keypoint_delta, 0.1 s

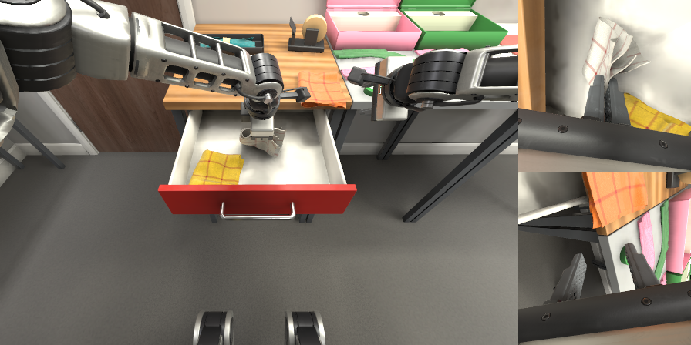R 251 315 466, -1 67 74, -1 -74 67, 51. L 5 396 444, 0 91 40, 1 40 -91, 4. Base. Head 0 52. Camera 1172, 0 79 62, 100 0 0

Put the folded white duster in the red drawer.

R500500500 L500506492501501497501505490 B500500500
